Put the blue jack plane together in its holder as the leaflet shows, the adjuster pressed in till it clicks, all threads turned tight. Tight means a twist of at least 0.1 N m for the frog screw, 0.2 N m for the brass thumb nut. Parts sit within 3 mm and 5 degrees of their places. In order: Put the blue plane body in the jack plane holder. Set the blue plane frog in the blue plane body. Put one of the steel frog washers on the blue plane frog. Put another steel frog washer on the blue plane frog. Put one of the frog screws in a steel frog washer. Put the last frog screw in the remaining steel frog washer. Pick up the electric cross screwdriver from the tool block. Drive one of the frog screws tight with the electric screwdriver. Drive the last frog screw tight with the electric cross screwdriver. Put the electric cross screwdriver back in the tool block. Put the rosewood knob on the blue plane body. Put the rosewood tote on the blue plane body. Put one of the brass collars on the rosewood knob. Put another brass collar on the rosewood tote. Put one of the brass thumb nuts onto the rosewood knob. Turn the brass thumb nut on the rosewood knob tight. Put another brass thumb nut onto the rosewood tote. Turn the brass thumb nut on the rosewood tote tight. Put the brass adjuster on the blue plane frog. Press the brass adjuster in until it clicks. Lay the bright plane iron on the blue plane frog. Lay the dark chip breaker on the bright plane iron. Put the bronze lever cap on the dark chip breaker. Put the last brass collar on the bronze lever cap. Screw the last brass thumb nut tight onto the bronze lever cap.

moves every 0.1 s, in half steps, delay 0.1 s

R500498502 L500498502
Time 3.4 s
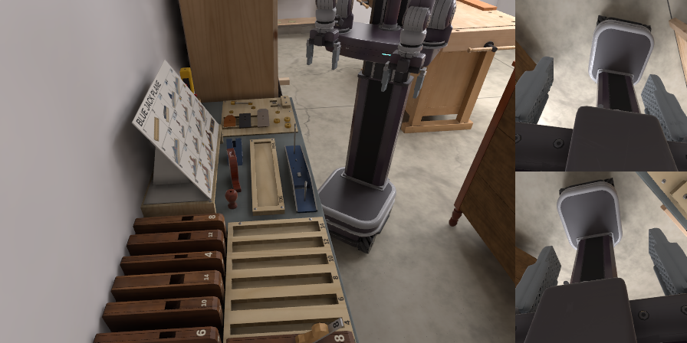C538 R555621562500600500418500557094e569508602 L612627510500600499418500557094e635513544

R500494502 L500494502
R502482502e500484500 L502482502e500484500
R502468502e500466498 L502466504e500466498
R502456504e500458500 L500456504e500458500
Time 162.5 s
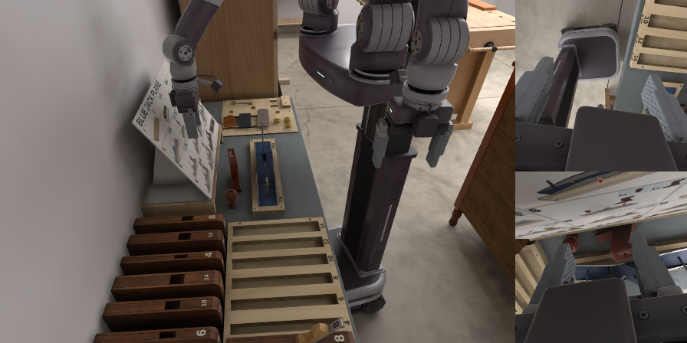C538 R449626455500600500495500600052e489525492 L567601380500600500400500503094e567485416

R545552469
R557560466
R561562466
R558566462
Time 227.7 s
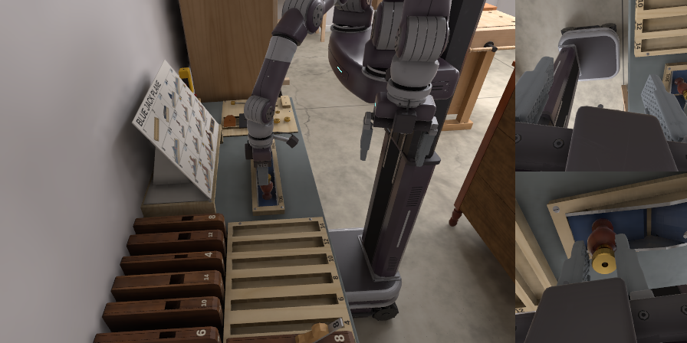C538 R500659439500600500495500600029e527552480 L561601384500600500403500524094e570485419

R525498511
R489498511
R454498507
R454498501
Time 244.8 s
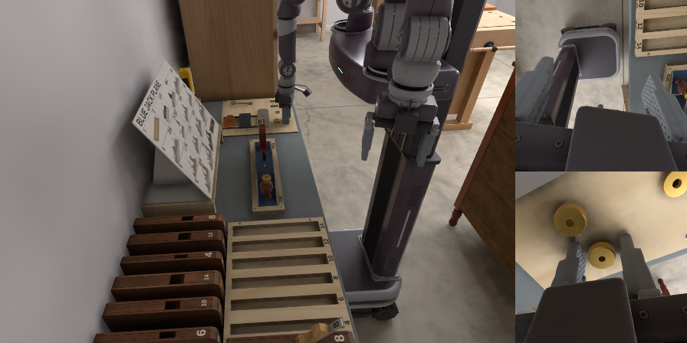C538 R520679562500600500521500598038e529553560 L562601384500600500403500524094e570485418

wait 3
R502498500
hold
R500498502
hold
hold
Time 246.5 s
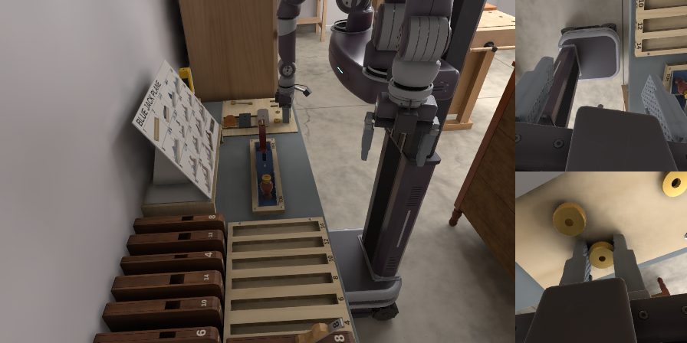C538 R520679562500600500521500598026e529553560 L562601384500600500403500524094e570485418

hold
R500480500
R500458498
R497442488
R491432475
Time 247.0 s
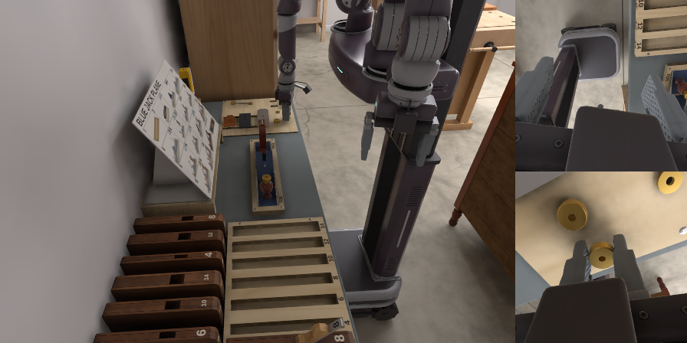C538 R520675562500600500521500598026e529548559 L562601384500600500403500524094e570485418

R482428460
R473428451
R468430445
R464432441
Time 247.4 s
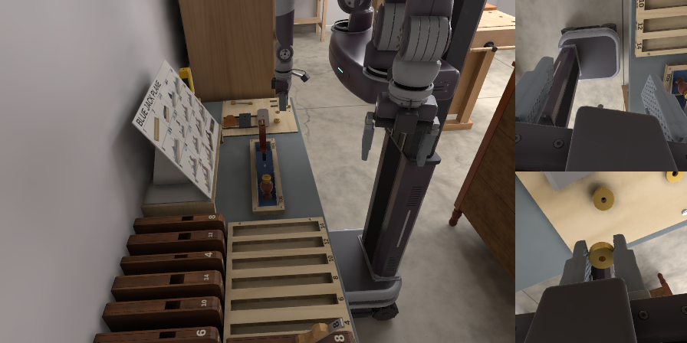C538 R515659554500600501521499598026e527533552 L562601384500600500403500524094e570485418

R464436441
R461438438e443436450 Le500500502
R461444436e450444447 Le500500504
R461450432
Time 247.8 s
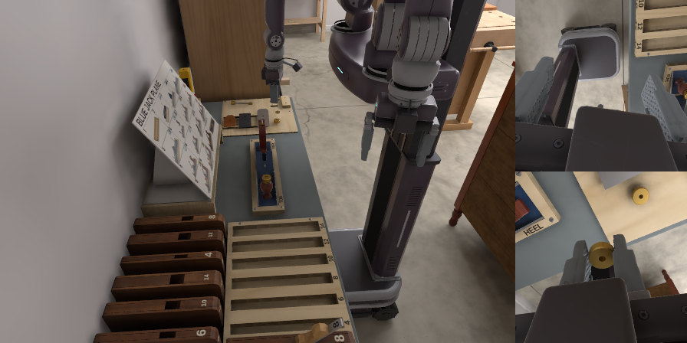C538 R505642538500600501521499598026e516514538 L562601384500600500403500524094e570485419

R463464429
R462474424
R466490423
R470508427
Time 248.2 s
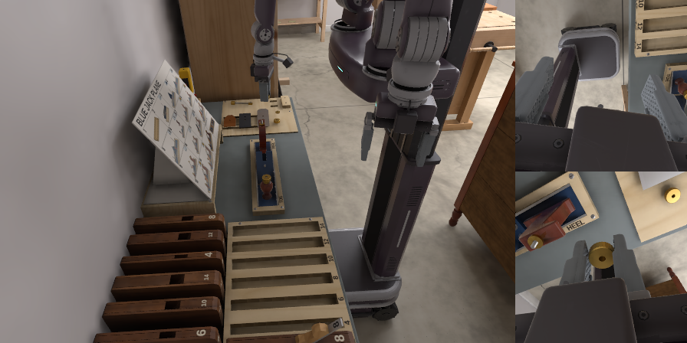C538 R497635524500600501521499598026e517511529 L562601384500600500403500524094e570485419

R477526434
R482534442
R487528455
R493518469
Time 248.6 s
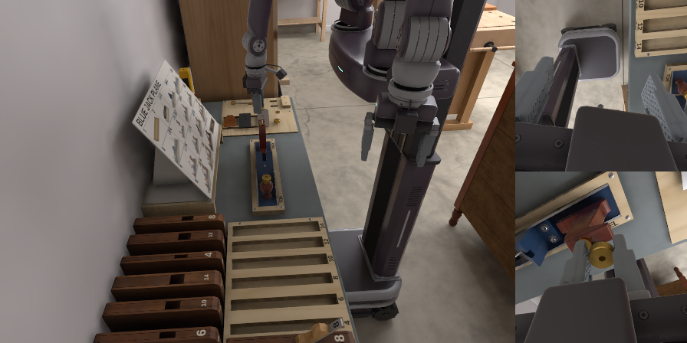C538 R492640509501600501521499598026e514517519 L562601383500600500403500524094e570485419

R498508484
hold
hold
hold
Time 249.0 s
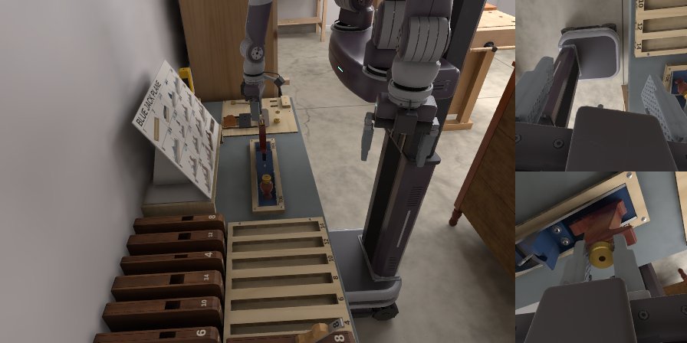C538 R491643504500600500521500598026e514520516 L562601383500600500403500524094e570485419

hold
R506500501
R510502501
R512502501
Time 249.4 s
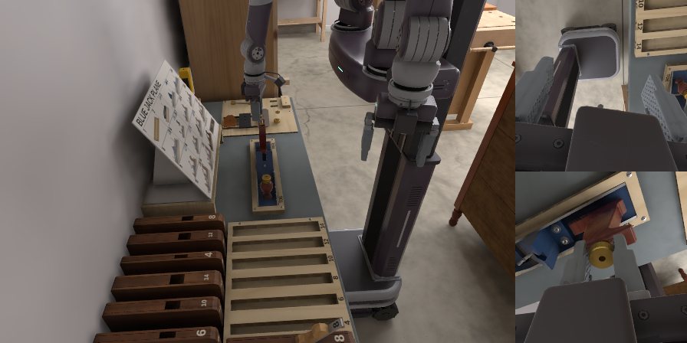C538 R492643504500600500521500598026e514520516 L562601383500600500403500524094e570485419

R512500501
R512500501
R510502501
R506506501
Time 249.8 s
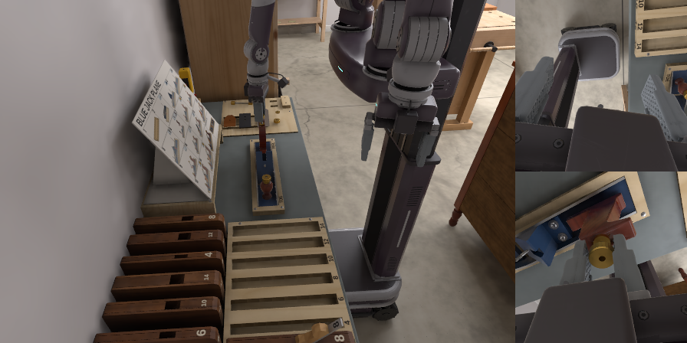C538 R494644504500600500521500598026e514520515 L562601383500600500403500524094e570485419

R504508504
R502508504
R500506502
R500506502
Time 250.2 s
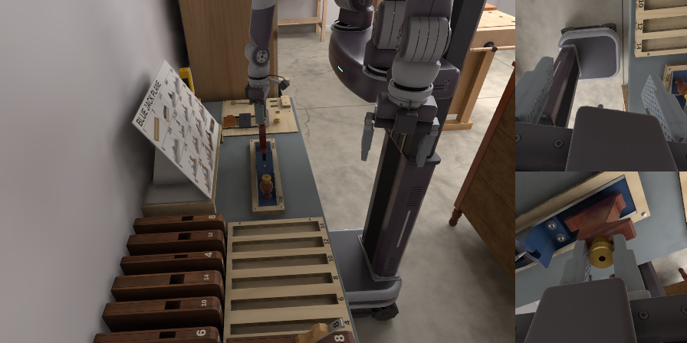C538 R494646504501600500521500598026e514522515 L562601383500600500403500524094e570485419

R502508502
R502508502
R502506502
R502498502
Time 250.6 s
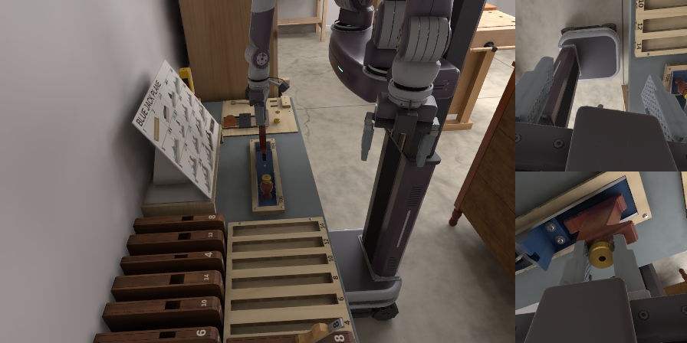C538 R495647504500600500521500598026e513523514 L562601383500600500403500524094e570485419

hold
hold
hold
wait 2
R502498502500500500510
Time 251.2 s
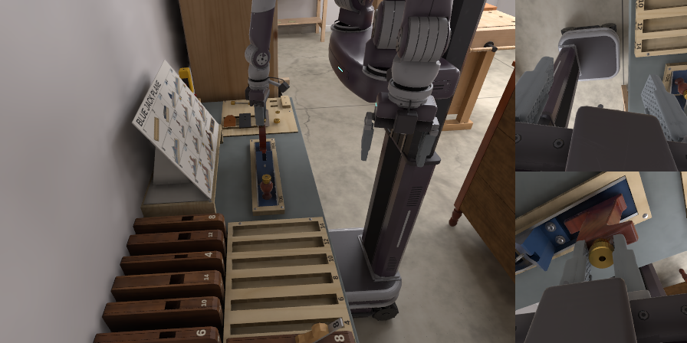C538 R495647504500600500521500598026e513523514 L562601383500600500403500524094e570485419

R502498502500500500503
R504498502
R519500504
R525500505
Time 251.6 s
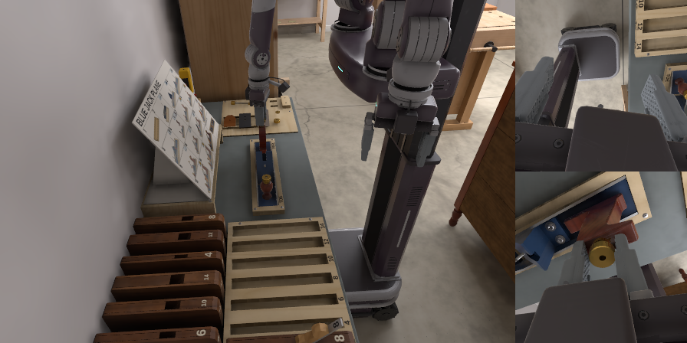C538 R495647504500600500521500598029e514523514 L562601383500600500403500524094e570485419

R491498509
R461498514
R466498505
R491500495
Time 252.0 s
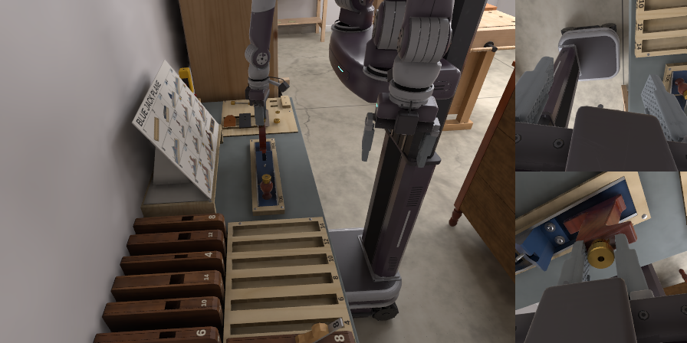C538 R493647504500600500521500598029e512523516 L562602383500600500403500524094e570485419

R527500487
R551498489
R540498498
R511498509
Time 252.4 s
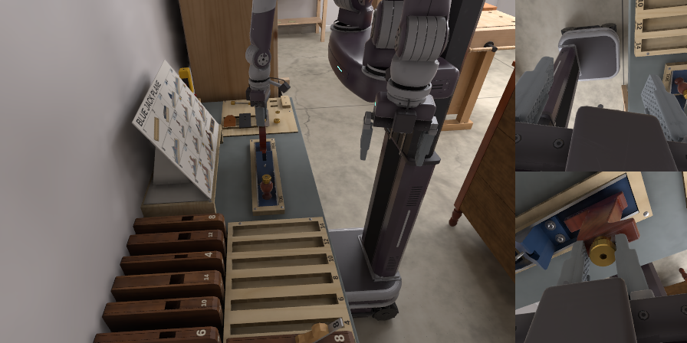C538 R497647503500600500521500598029e514523513 L562601384500600500403500524094e570485419

R474498517
R452500517
R462500506
R489500495
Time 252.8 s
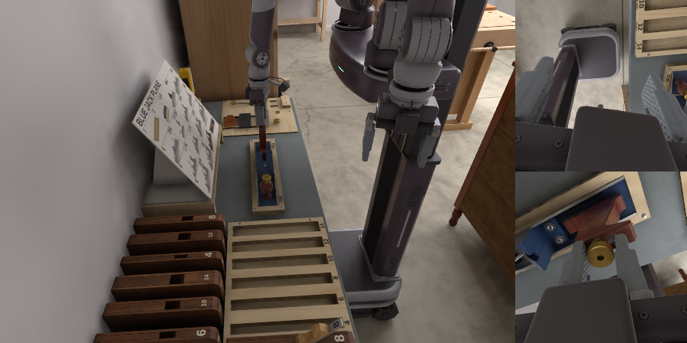C538 R493647504501600500521500598030e513523516 L562601383500600500403499524094e570485419

R529498487
R551498489
R540498498
R511498511
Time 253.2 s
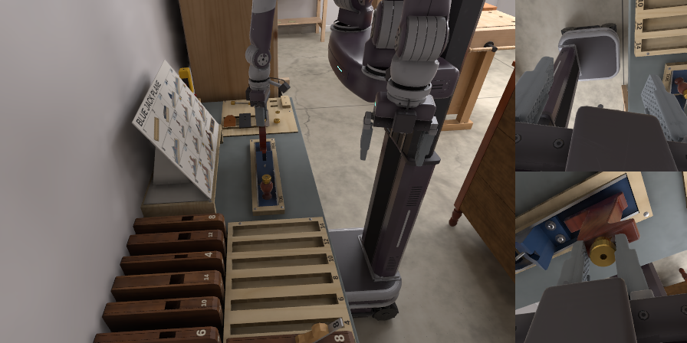C538 R498647503500600500521500598029e515523513 L562601384500600500403500524094e570485419

R474498517
R452500517
R463500508
R493500495
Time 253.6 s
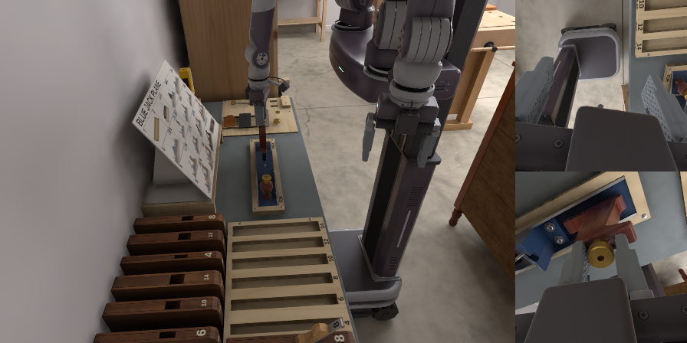C538 R493647504501600500521500598030e512524516 L562601383500600500403499524094e570485419

R529498487
R551498489
R540498498
R511498509
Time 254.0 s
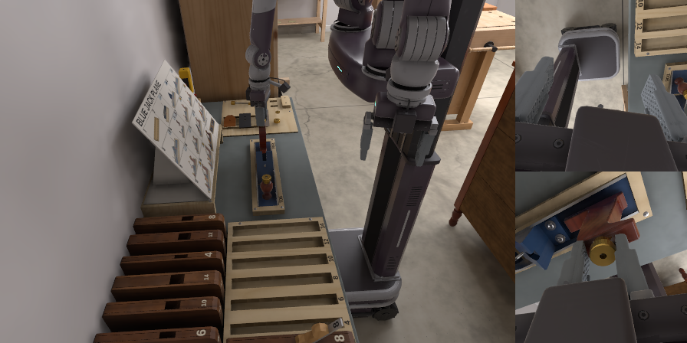C538 R497647503500600500521500598029e514523513 L562601384500600500403500524094e570485419

R472500517
R452500517
R464500506
R491500493
